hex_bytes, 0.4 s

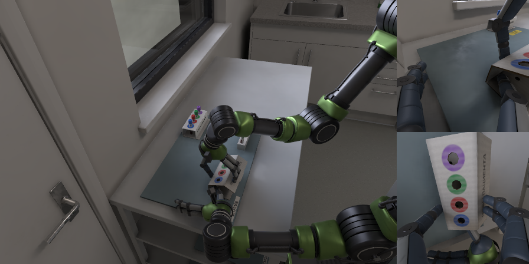R 46 711 596, 27 96 -13, 87 -29 -40, 73, tips 0 -45 145, 12 45 146, -12 45 146. L -40 749 540, -51 38 77, 85 11 51, 126, tips 0 75 146, 12 -74 147, -12 -74 147. Base. Camera 778, -3 65 76, 100 5 0

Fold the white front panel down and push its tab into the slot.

7FF7DC8349117FD7FD9048008148008007DD8018007ED80080080080080080080000080080C7F7800800800800800800800800800
